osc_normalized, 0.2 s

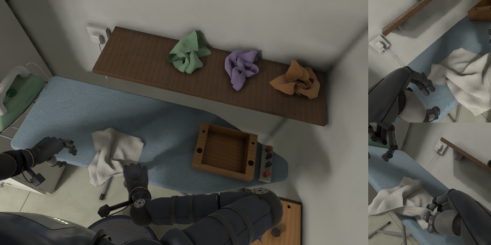R 321 -66 962, 16 26 -95, 89 37 25, 0, tips 20 56 120, 23 64 126, 5 36 118, -10 43 56, -22 42 51. L 333 156 985, 8 -15 -98, -96 27 -12, 29, tips 15 -25 124, 24 -69 125, 6 -69 125, -10 -40 66, -21 -39 60. Base. Camera 120 -253 1833, 47 5 -88, 22 -97 7

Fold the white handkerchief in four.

[0.000, 0.000, 0.000, 0.000, 0.000, 0.000, 1.00, 0.000, 0.000, 0.000, 0.000, 0.000, 0.000, 0.000, 0.000, 0.000, 0.000, 0.000, 0.000, 0.000, 0.000, 0.000, 0.041, 0.048, 0.037, 0.056, 0.031, 0.168, 0.40, 0.000, 0.000, 0.000, 0.000, 0.000, 0.000, 0.000, 0.000, 0.000, 0.000, 0.000, 0.000, 0.000, 0.000, 0.000, 0.000, 0.000, 0.000]
